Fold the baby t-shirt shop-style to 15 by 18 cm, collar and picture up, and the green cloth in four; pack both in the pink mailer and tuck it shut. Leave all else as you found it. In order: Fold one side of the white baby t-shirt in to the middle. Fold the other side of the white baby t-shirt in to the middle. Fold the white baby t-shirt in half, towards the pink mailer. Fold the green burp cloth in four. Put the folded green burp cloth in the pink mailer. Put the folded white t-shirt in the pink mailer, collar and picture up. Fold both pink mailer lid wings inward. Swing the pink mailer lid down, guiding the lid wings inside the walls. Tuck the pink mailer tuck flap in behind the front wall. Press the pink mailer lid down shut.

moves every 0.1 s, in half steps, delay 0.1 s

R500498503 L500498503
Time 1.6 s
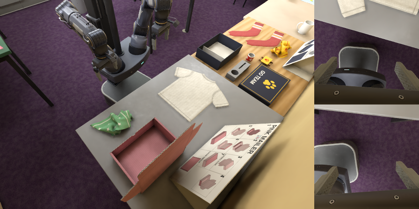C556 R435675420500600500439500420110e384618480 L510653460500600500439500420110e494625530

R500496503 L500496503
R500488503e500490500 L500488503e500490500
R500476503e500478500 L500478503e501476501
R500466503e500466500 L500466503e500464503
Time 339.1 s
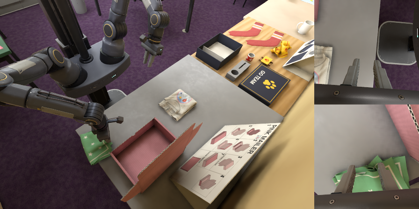C556 R443696332500600501529501404042e372604337 L491656419472593475432500574026e473565494

R490498504500464500500
R492498503499462499504e491510494
R494498503497462500500e493512493
R494498503499464501500
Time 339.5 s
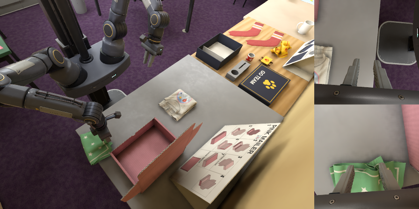C556 R441696333500600501553500415046e370605336 L491656419472593475433500574026e473565494

R496498504500464500500
R497498503500464500500
R499498501499476499500
hold
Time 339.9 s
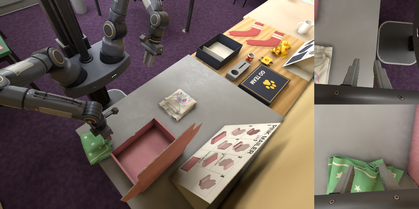C556 R441696333500600500571500429046e369606336 L491656419472593475433500574026e473564494

hold
R499512501503500503505
R499524501504496504508
R499534501504494504500
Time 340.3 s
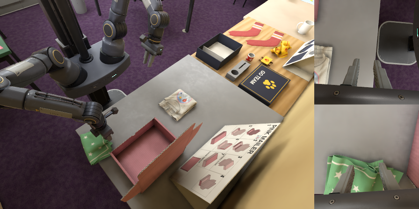C556 R441698333499600501574501433046e369607335 L491656419472593475432500574026e473564494

R499534501503496503500
R499528501503498503500
R500520500
R500514500
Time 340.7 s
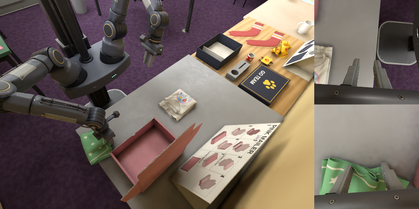C556 R441704333497600503576505435054e372611334 L491656419472593475432500574026e473564494

R499512501
R499508501
R497508503
hold
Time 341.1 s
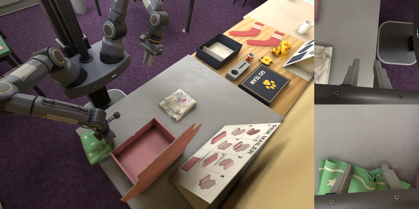C556 R441705333497600503576504435054e372612333 L491656419472593475433500574026e473564494

R499508501500500500505
hold
R497508500500502500510
R499508499
R500508497501504499515
R500508497501504499500
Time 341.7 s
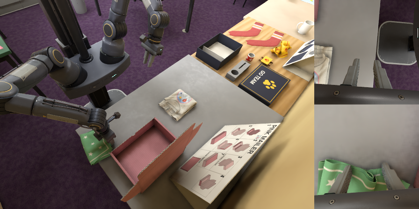C556 R441705333497600503575504435063e373612333 L491656419472593475432500574026e473564493

R499508499500504500506
R500508497500504500500
R500508497500506500505e499512496
R500508497
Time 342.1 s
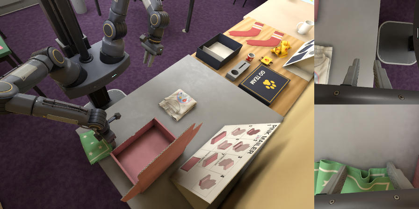C556 R442705332497600502574504433075e373612333 L491656419472593475432500574026e473564493

R497508497500504500506
R499508496500506500500
R499508496500506500505
R500508497500504500500
